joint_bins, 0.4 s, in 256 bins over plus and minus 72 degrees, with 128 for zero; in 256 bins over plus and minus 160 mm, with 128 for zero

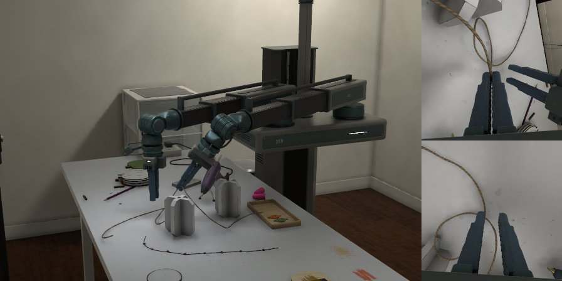R joints 64 130 129 2 -89 -118, 345 -766 806, 3 0 -100, -81 59 -3, 20. L joints -61 224 214 29 -67 -147, 410 -696 851, -20 -55 -81, -31 -75 59, 2. Torso joints 556. Camera 2071 -1219 1446, -91 34 -25, 35 93 -1

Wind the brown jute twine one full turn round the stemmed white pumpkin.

129 137 137 127 127 179 73 127 128 128 126 128 131 1 129
